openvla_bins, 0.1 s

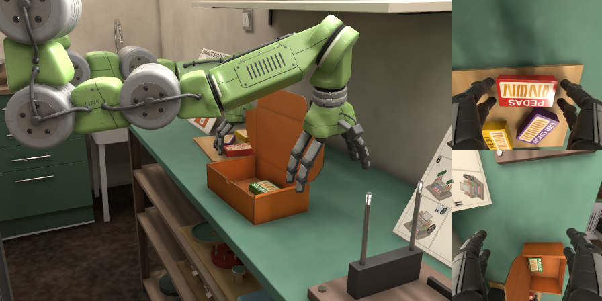R 199 39 863, 10 85 52, -91 29 -29, 126, tips 18 -74 147, 18 74 146, -18 74 147, -18 -74 146. L 42 -9 1386, -1 91 42, -97 9 -22, 110, tips 19 63 146, 18 -62 147, -18 -63 147, -18 63 147. Base. Camera 470, -1 -95 -32

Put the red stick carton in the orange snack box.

128 128 128 128 128 128 255 128 128 128 128 128 128 128 128 128 128 128 128 128 129 129 128 128 128 223 128 128 128 128 128 128 128 128 128 128 128 128 128 128 128
